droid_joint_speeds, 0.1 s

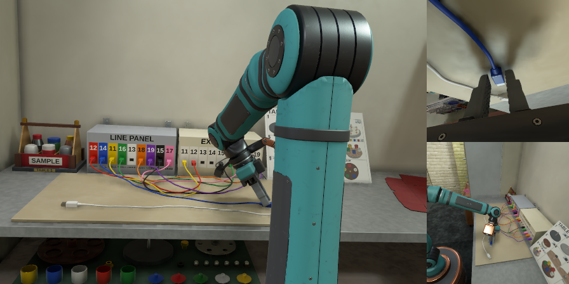R joints 5 0 116 -33 79 121, 564 -165 30, -24 -52 -82, 90 -43 0, 22. Camera -344 260 381, 94 -27 -19, -26 -96 6

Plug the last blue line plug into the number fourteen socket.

[0.00, 0.00, 0.00, 0.00, 0.00, 0.00, 0.81]
